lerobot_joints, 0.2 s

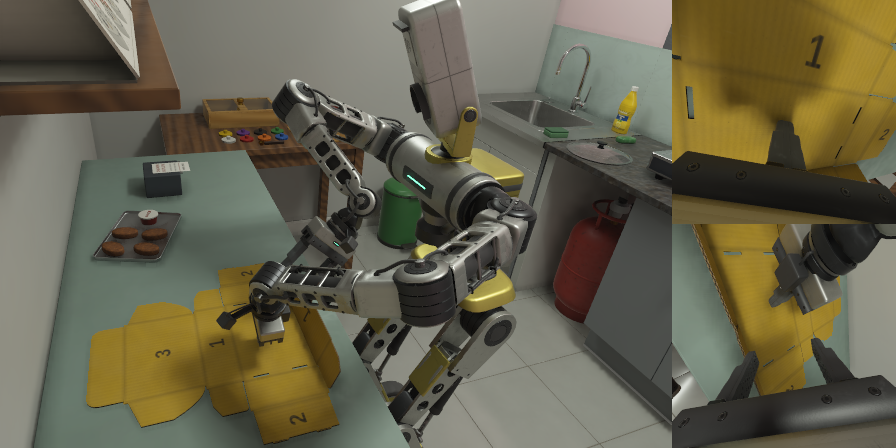R joints 116 3 -114 124 63 -82 39, 385 12 124, 68 -3 -74, 74 -4 68, 70. L joints 92 29 -110 86 109 -55 45, 480 61 15, -3 -35 -94, -7 -93 35, 0. Torso joints 349. Base. Camera 703 813 742, -39 -78 -49, -91 41 7
{"right_j1.pos": 115.7, "right_j2.pos": 2.7, "right_j3.pos": -113.6, "right_j4.pos": 123.5, "right_j5.pos": 63.5, "right_j6.pos": -81.7, "right_j7.pos": 39.0, "right_grip.pos": 64, "left_j1.pos": 91.6, "left_j2.pos": 28.8, "left_j3.pos": -110.3, "left_j4.pos": 85.7, "left_j5.pos": 108.7, "left_j6.pos": -55.3, "left_j7.pos": 44.8, "left_grip.pos": 0, "t1.pos": 348.6, "forward.pos": 0.0, "left.pos": 0.0, "turn_left.pos": 0.0}

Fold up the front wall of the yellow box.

{"right_j1.pos": 115.6, "right_j2.pos": 3.0, "right_j3.pos": -113.7, "right_j4.pos": 123.2, "right_j5.pos": 63.5, "right_j6.pos": -81.3, "right_j7.pos": 38.6, "right_grip.pos": 64, "left_j1.pos": 90.4, "left_j2.pos": 28.0, "left_j3.pos": -110.9, "left_j4.pos": 84.3, "left_j5.pos": 107.9, "left_j6.pos": -54.4, "left_j7.pos": 44.3, "left_grip.pos": 0, "t1.pos": 347.6, "forward.pos": 0.0, "left.pos": 0.0, "turn_left.pos": 0.0}
